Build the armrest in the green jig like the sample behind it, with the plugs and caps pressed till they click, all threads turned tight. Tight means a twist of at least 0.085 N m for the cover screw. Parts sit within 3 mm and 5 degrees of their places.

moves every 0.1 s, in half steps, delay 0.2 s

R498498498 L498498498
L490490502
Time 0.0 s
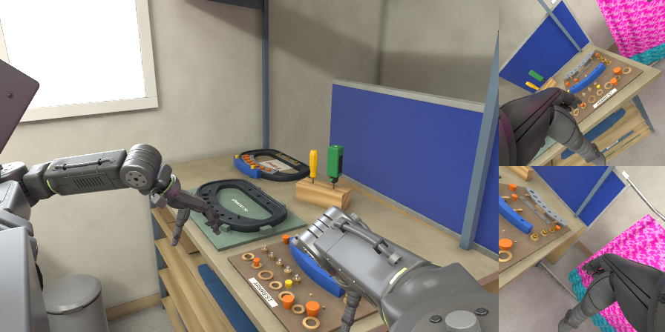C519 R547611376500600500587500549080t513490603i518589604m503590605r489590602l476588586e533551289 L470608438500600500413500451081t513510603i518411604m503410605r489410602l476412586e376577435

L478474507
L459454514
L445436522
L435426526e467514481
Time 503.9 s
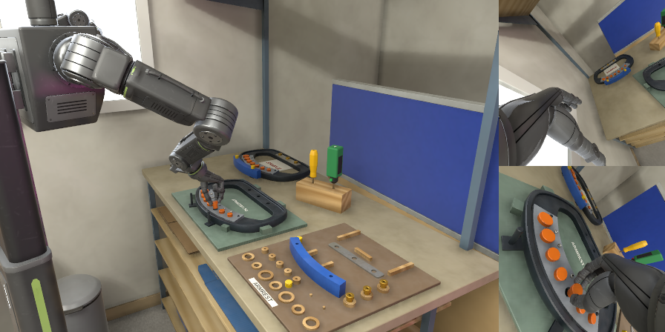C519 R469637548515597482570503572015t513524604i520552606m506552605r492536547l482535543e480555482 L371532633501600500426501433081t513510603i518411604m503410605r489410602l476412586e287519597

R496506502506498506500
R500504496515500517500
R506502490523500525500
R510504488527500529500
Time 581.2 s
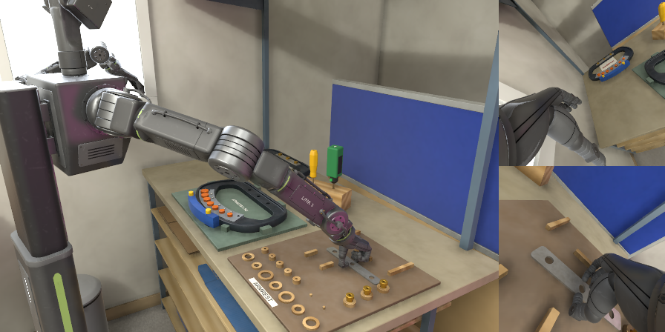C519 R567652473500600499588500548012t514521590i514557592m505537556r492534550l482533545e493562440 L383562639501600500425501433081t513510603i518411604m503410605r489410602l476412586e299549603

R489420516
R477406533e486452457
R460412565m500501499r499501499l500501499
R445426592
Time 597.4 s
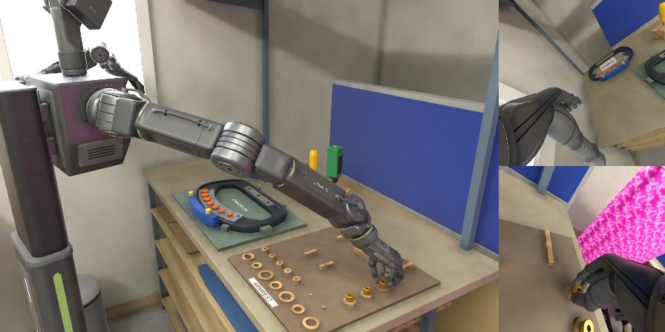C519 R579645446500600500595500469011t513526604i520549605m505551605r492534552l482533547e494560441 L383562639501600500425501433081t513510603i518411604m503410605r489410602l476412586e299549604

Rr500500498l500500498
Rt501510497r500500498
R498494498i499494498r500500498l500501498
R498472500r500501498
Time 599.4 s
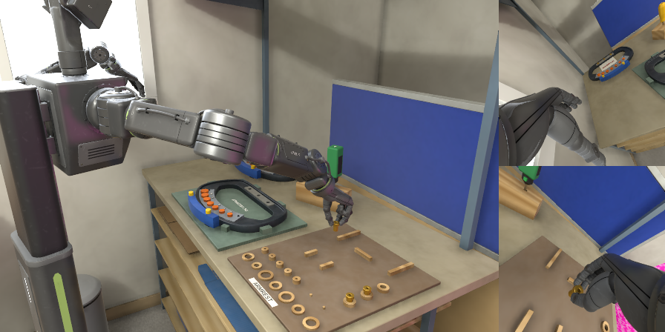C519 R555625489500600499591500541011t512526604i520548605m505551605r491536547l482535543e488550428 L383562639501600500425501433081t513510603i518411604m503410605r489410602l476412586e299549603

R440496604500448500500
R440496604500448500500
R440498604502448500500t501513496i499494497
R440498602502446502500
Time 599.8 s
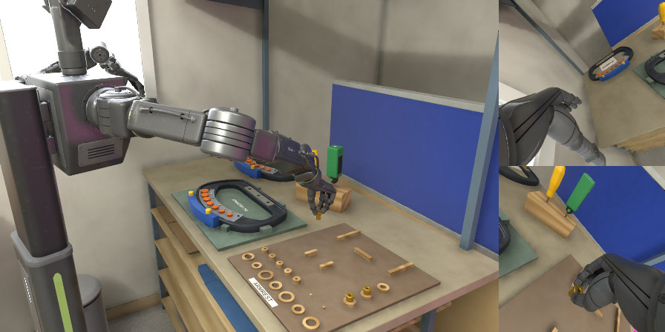C519 R546624505500600499576501565011t512526604i520548605m505551605r491536547l482535543e491550432 L383562639501600500425501433081t513510603i518411604m503410605r489410602l476412586e299549603

R438500602502446502500e530496555
R438500602502446500500
R440500602500448500500
R440502602500448500500
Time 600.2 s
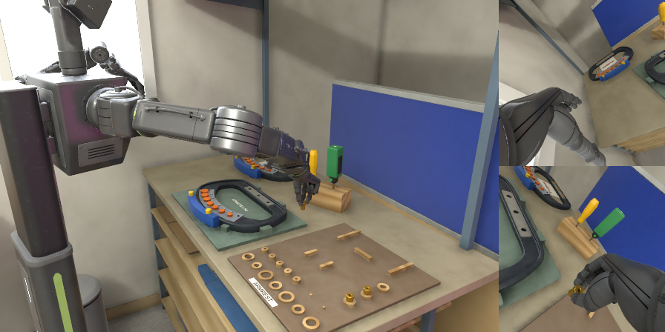C519 R536625523500600499551501586011t512526604i520548605m505551605r491536547l482535543e495550440 L383562639501600500425501433081t513510603i518411604m503410605r489410602l476412586e299549603

R440502604500448500500
R440506604502448500500
R440506604500448500500e523508587
R438510602496448494500e520506595
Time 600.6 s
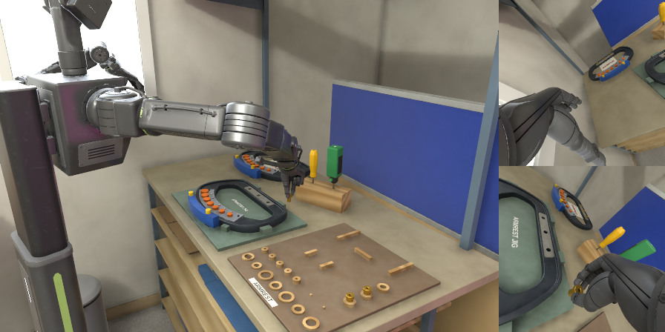C519 R528625537500600499529501596011t512526604i520548605m505551605r491536547l482535543e499550451 L383562639501600500425501433081t513510603i518411604m503410605r489410602l476412586e299549603

R438512602492450490500
R438514602491452486500
R436516604489452484500
R436518604489452482500
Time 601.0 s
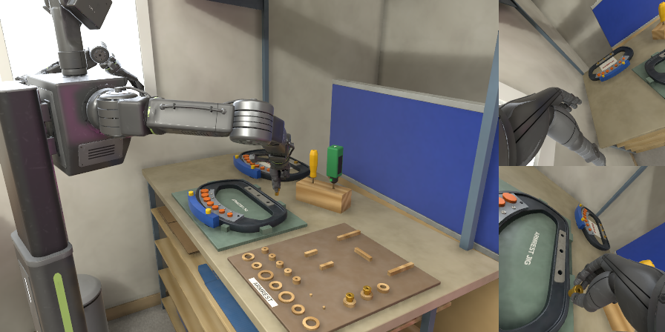C519 R518627555506600496500504600011t512526604i520548605m505551605r491536547l482535543e502551465 L383562639501600500425501433081t513510603i518411604m503410605r489410602l476412586e299549603

R436520604489452482500e492512616
R438524598489452482500e486514618
R443528590489454482500
R455536568489458484500
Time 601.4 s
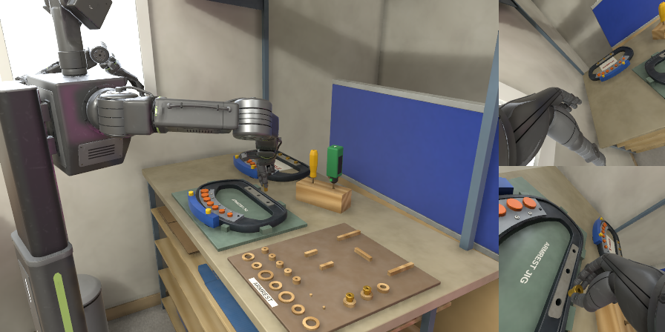C519 R510630569515599492478511597011t512526604i520548605m505551605r491536547l482535543e501553483 L383562639501600500425501433081t513510603i518411604m503410605r489410602l476412586e299549603

R470540545491466486500
R483534521494476490500t502513496i499494499m500493497
hold
hold
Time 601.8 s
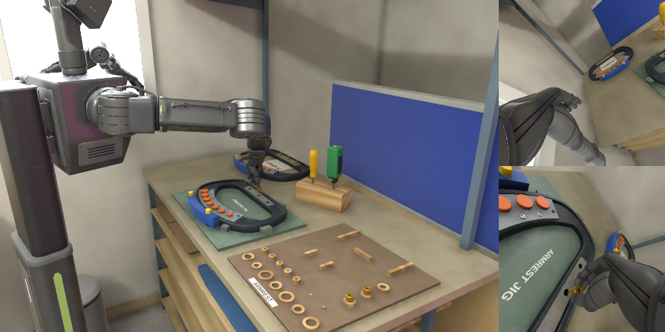C519 R504636578525596491460519590011t512526604i520549605m505551605r491536547l482535543e498557495 L382562639501600500425501433081t513510603i518411604m503410605r489410602l476412586e299549603

hold
hold
hold
hold
hold
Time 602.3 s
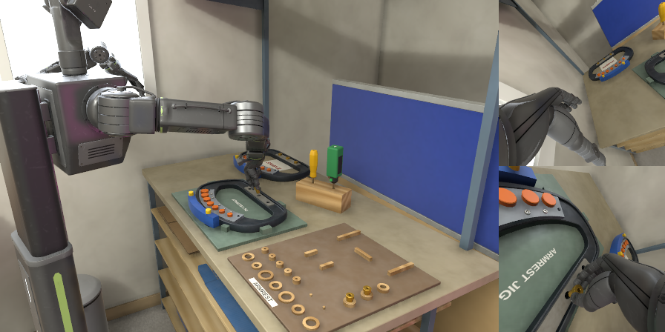C519 R504637578526596491458520589011t513526604i520549606m505551605r491536547l482535543e498558496 L382562639501600500425501433081t513510603i518411604m503410605r489410602l476412586e299549603

R502498496
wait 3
R498504496504500502500
R496508494506500504500
R494510494506500504500
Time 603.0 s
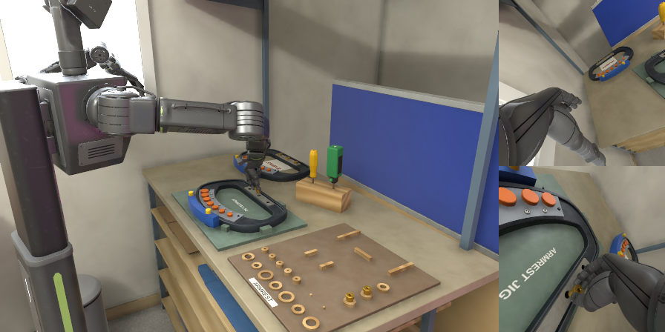C519 R505637578526596491458520589011t513526604i520549606m505551605r491536547l482535543e498558496 L382562639501600500425501433081t513510603i518411604m503410605r489410602l476412586e299549603

R496508496
hold
hold
hold
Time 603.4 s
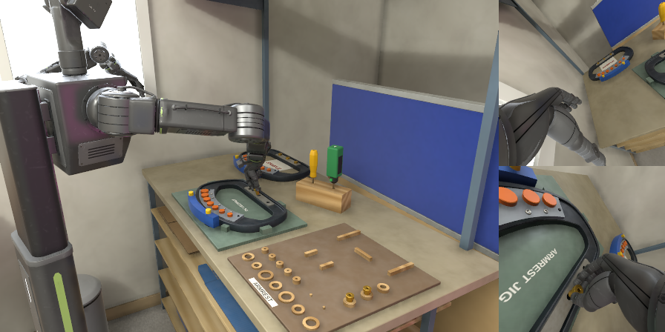C519 R504639578524597494458516589011t513526604i520548606m505551605r491536547l482535543e498560495 L382562639501600500425501433081t513510603i518411604m503410605r489410602l476412586e299549603

R500498496
R502496494
R506496494
R510498492
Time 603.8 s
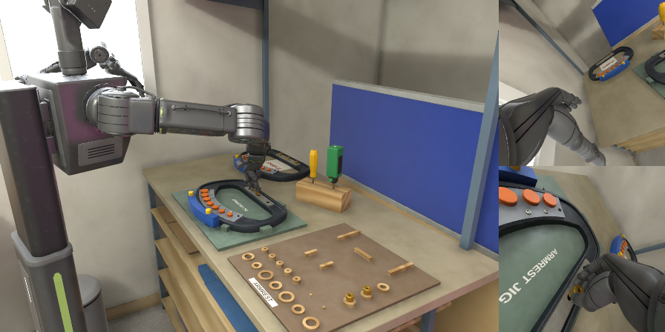C519 R504639578524597494458516589011t513526604i520548606m505551605r491536547l482535543e498560494 L382562639501600500425501433081t513510603i518411604m503410605r489410602l476412586e299549603

R510500492
R506502494
R500502496
R496500496
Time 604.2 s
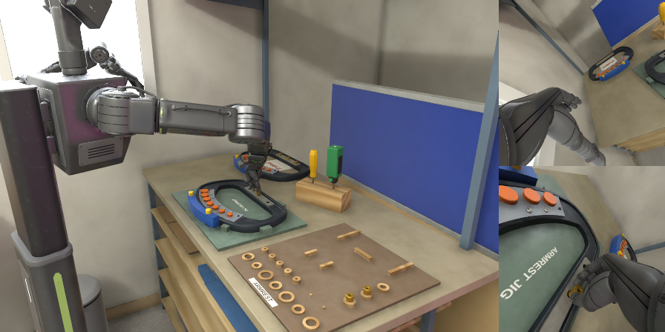C519 R505639577524597494458516589011t513526604i520548606m505551605r491536547l482535543e498560494 L382562639501600500425501433081t513510603i518411604m503410605r489410602l476412586e299549603

R494500498
R494498500
R496500500
hold
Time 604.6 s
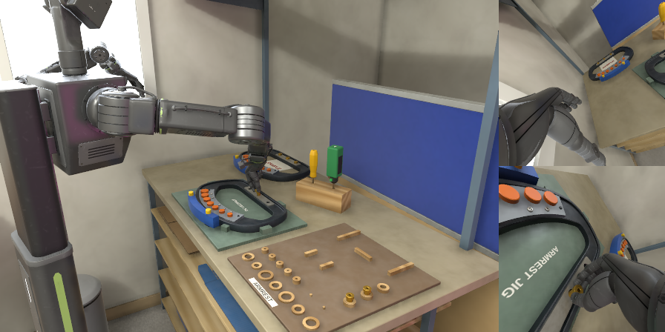C519 R505639577524597494458516589011t513526604i520548606m505551605r491536547l482535543e498560494 L382562639501600500425501433081t513510603i518411604m503410605r489410602l476412586e299549603

R500502498
hold
R502500496
R502500496
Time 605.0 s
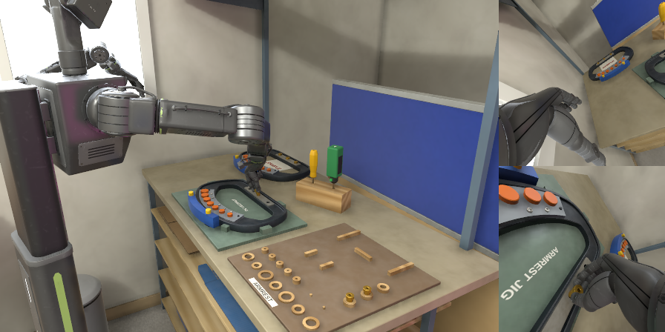C519 R505639578524597494458516589011t513526604i520548606m505551605r491536547l482535543e498560494 L382562639501600500425501433081t513510603i518411604m503410605r489410602l476412586e299549603

R502500496
hold
R500500498
hold
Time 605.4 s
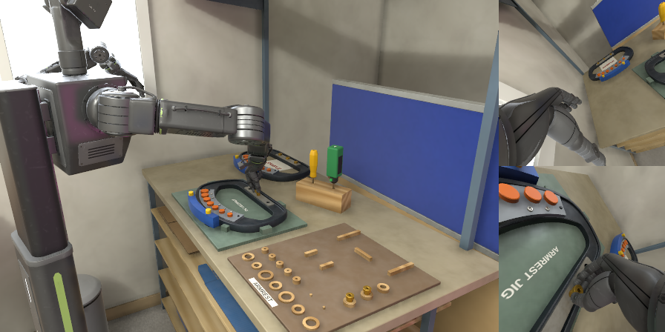C519 R505640577524597494458516589011t513526604i520548606m505551605r491536547l482535543e498560494 L382562639501600500425501433081t513510603i518411604m503410605r489410602l476412586e299549603

R496502496
R494500496
R492500498
R494498502
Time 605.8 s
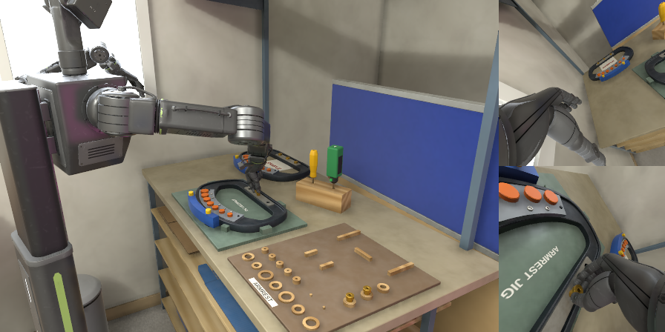C519 R505640577524597494458516589011t513526604i520548606m505551605r491536547l482535543e498561494 L382562639501600500425501433081t513510603i518411604m503410605r489410602l476412586e299549603

R496500502502500504500
R498500498504500508500
R504500496505500516500
R510500494509500524500
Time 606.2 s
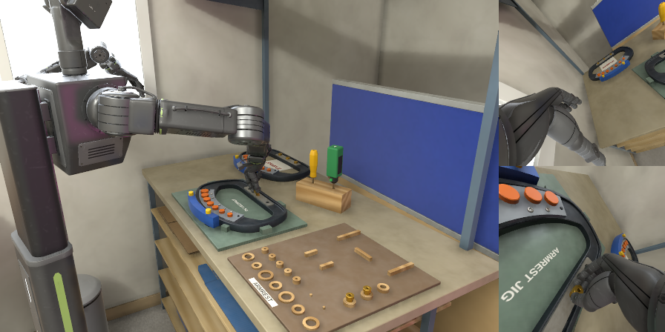C519 R504640578524597494458516589011t513526604i520548606m505551605r491536547l482535543e498561494 L382562639501600500425501433081t513510603i518411604m503410605r489410602l476412586e299549603

R512500492511500530500
R516502493511500532500
R514504493511500530500
R512504494509500526500
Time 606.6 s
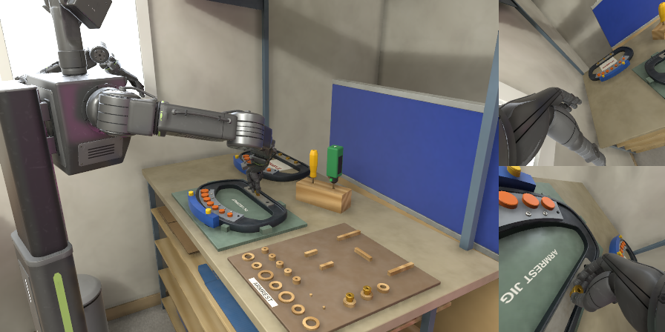C519 R505640577509600499456505590011t513526604i520548606m505551605r491536547l482535543e497566492 L382562639501600500425501433081t513510603i518411604m503410605r489410602l476412586e299549603

hold
R504500496
hold
hold
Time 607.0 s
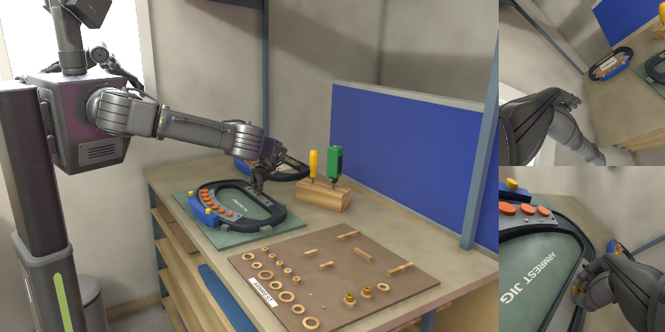C519 R506641577498600502456497590011t513526604i520548606m505551605r491536547l482535543e496571491 L382562639501600500425501433081t513510603i518411604m503410605r489410602l476412586e299549603

hold
R498504498
R498506498
hold
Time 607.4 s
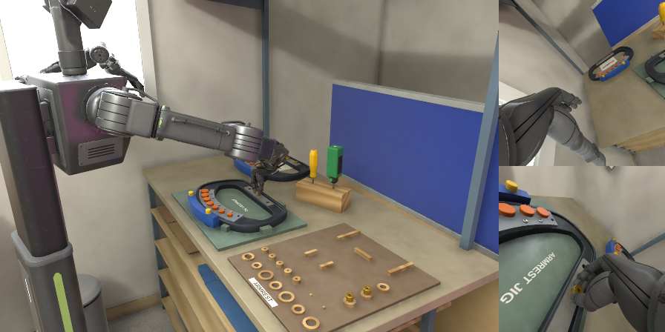C519 R506641577498600502456497590011t513526604i520548606m505551605r491536547l482535543e496571491 L382562639501600500425501433081t513510603i518411604m503410605r489410602l476412586e299549603

hold
hold
hold
Rt501506499i499497499m500497499
Rt501500500i500499500m500499500
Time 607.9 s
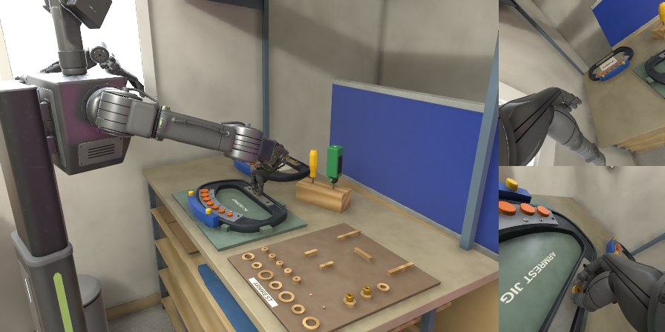C519 R506642577498600502456497590011t513526604i520548606m505551605r491536547l482535543e496572492 L382562639501600500425501433081t513510603i518411604m503410605r489410602l476412586e299549603

Rt500499500i500501500m500501500
Rt500499500i500502500m500502500
Rt500499500i500503500m500503500
Rt500498500i500503500m500503500
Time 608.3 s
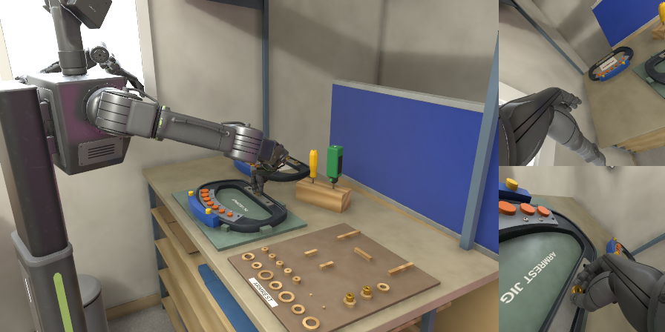C519 R506642577498600502456497590014t513524605i520550606m505552605r491536547l482535543e496572492 L382562639501600500425501433081t513510603i518411604m503410605r489410602l476412586e299549603

Rt500495500i500508500m500505500r500500502l500500502
Rt500497500r500499503l500499503
Rr500498506l501498505
Rr500500504
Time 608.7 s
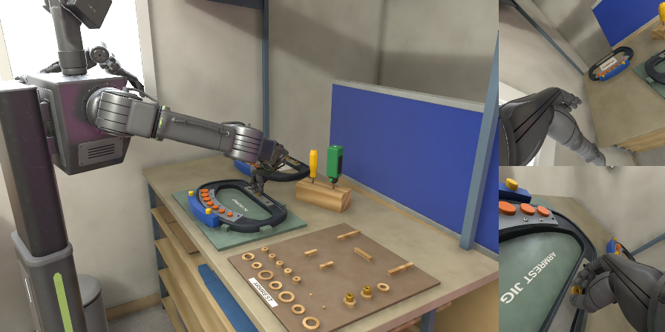C519 R506642577498600502456497590021t513521605i520555606m505556605r491536548l481535544e496572492 L382562639501600500425501433081t513510603i518411604m503410605r489410602l476412586e299549603

Rr500500503l500500503
Ri500500499r500500502l500500502
Rr500500502
hold
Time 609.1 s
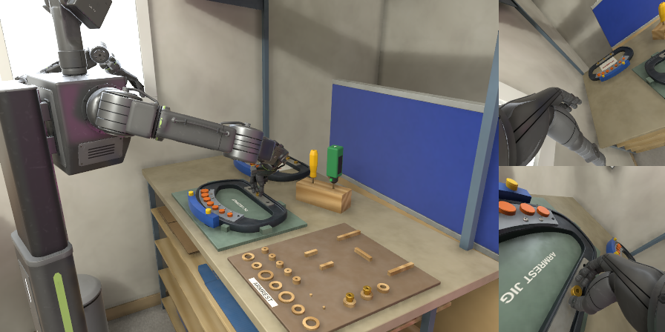C519 R506642577498600502456497590025t513521604i520558605m505558605r491534553l482533549e496572492 L382562639501600500425501433081t513510603i518411604m503410605r489410602l476412586e299549603

R500494496r500500502l501500501
R500482496
R500466496e510478494
R498454498e512470492
R498456498e510472492
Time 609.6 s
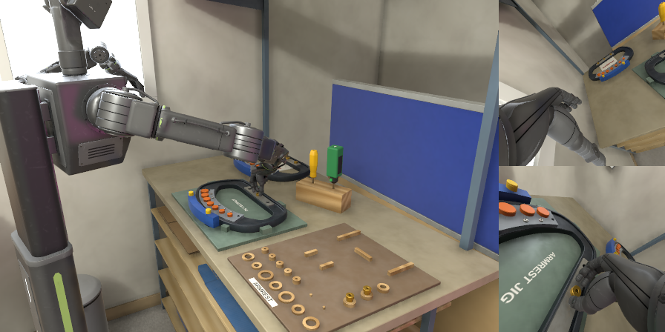C519 R506640577498600502456497590025t513521604i520558605m505558605r491534555l482533550e496570491 L382562639501600500425501433081t513510603i518411604m503410605r489410602l476412586e299549603

Re506482496
R498484496
hold
hold
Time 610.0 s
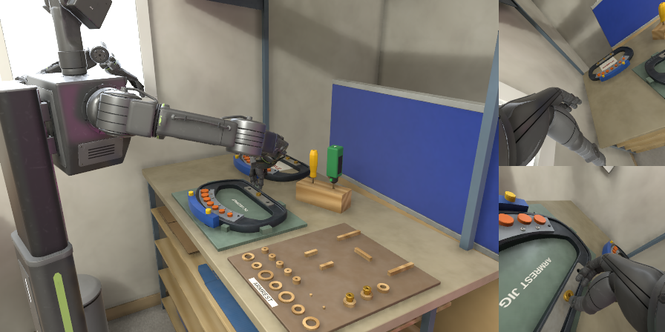C519 R506635577498600502456497590025t513521604i520558605m505558605r491534555l482533550e498567490 L382562639501600500425501433081t513510603i518411604m503410605r489410602l476412586e299549603

R500498498
hold
R506496488500504500500t500497500i500503500m500503500
R521494469500508500500
R538488441500516500500m500503500
R555484414498524500500
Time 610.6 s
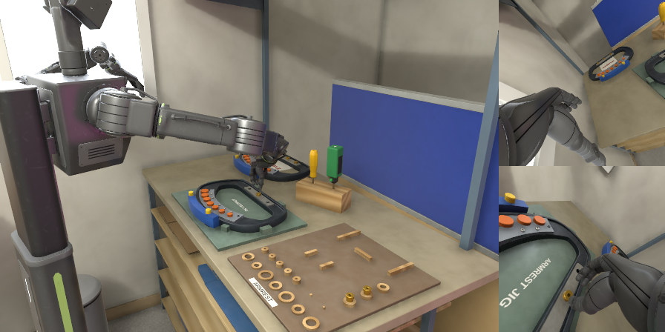C519 R508634575498600502458497591029t513518604i520561605m505560605r491534555l482533550e498566489 L382562639501600500425501433081t513510603i518411604m503410605r489410602l476412586e299549603

R570480395498530498500e516472405
R576478383498532498500e512468398
R579478379498534498500e506468398
R579480375498534500500e502472404
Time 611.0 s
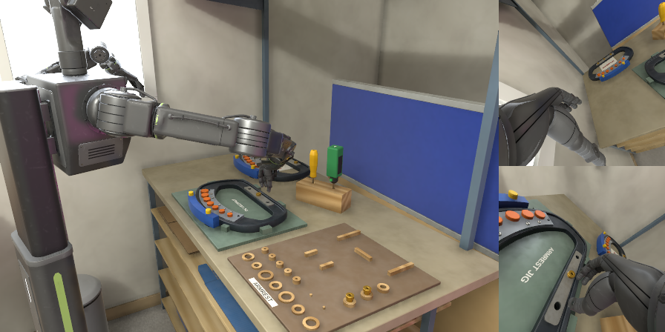C519 R518631560499600502472498596031t513518604i520561605m505561605r491534555l482533550e501563475 L382562639501600500425501433081t513510603i518411604m503410605r489410602l476412586e299549603

R577484373496536500500e494476404
R577486371498536500500e489480408
R573488369498536500500
R571490367498536500500
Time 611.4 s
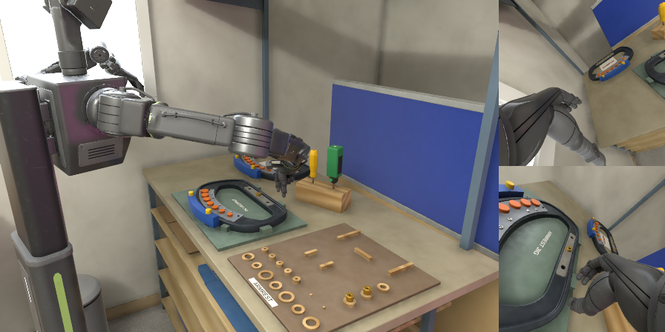C519 R531629541500600501491499600031t513518604i520561605m505561605r491534555l482533550e500559460 L382562639501600500425501433081t513510603i518411604m503410605r489410602l476412586e299549603

R569492366498536500500
R567494364500536500500
R563496364500536500500
R561500362500538500500
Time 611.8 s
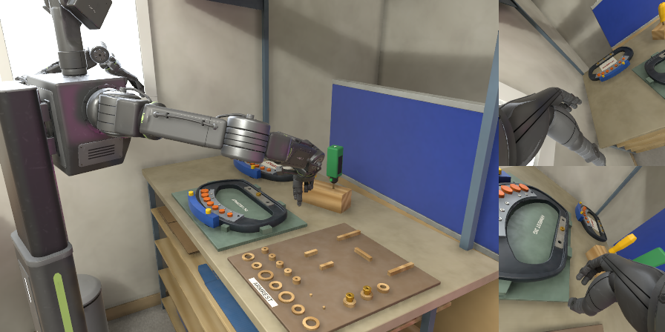C519 R540628523500600500508500600031t513518604i520561605m505561605r491534555l482533550e497557446 L383562639501600500425501433081t513510603i518411604m503410605r489410602l476412586e299549603

R557500360500538500500
R555502360498538500500
R553502358498536500500
R551502358498536498500
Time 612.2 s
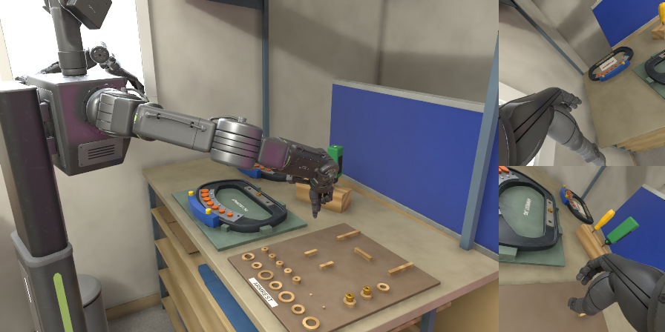C519 R550628502499600501527500596031t513518604i520561605m505561605r491534555l482533550e492556436 L383562639501600500425501433081t513510603i518411604m503410605r489410602l476412586e299549603

R547504358500536498500
R543502358500536498500
R541504355500534500500
R538506353498534500500
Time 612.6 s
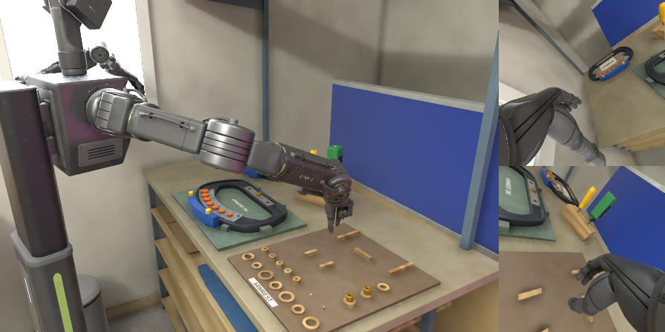C519 R558629477500600501547500588031t513518604i520561605m505561605r491534555l482533550e488555429 L383562639501600500425501433081t513510603i518411604m503410605r489410602l476412586e299549604

R536506353498532500500
R534508353498532500500
R531508359500532500500
R529510365500530498500e506508508
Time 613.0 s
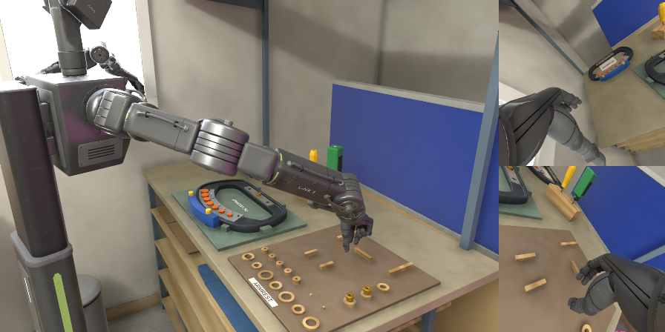C519 R563630458499600500560500580031t513518604i520561605m505561605r491534555l482533550e486555426 L383562639501600500425501433081t513510603i518411604m503410605r489410602l476412586e299549604

R522516389500528498500e508516512
R517526421498524498500
R508530454
R503524478498510500500
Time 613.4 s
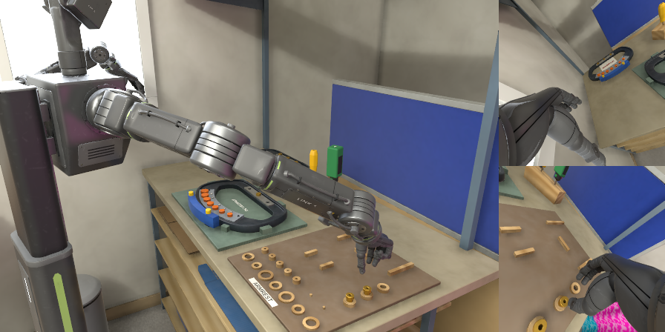C519 R568633438500600501573500569031t513518604i520561605m505561605r491534555l482533550e487557427 L383562639501600500425501433081t513510603i518411604m503410605r489410602l476412586e299549604

hold
hold
hold
hold
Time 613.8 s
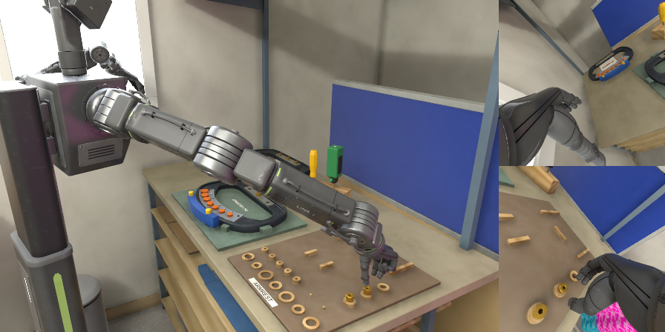C519 R568636437500600500575500567031t513518604i520561605m505561605r491534555l482533550e487559429 L383562639501600500425501433081t513510603i518411604m503410605r489410602l476412586e299549604

R498498500
hold
R498498502
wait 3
R496514510
R493530518
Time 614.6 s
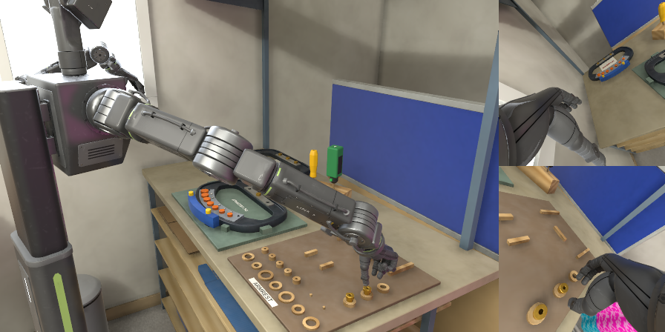C519 R568636437500600500575500567031t513518604i520561605m505561605r491534555l482533550e487559429 L383562639501600500425501433081t513510603i518411604m503410605r489410602l476412586e299549604

R493540522e500526510
R495542518e498532512
R496536512e500532512
R496532506
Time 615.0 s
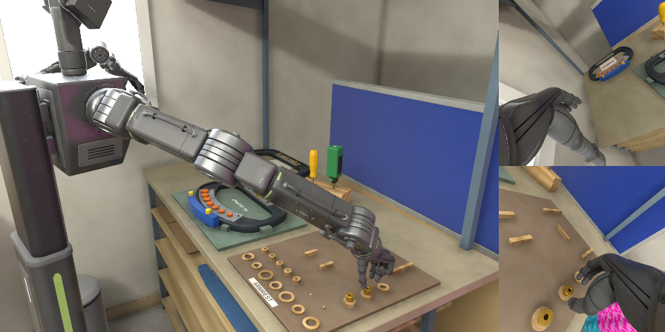C519 R568641440499600500575500567031t513518604i520561605m505561605r491534555l482533550e488562430 L383562639501600500425501433081t513510603i518411604m503410605r489410602l476412586e299549604

R496522502
hold
R498504500500500498500
hold
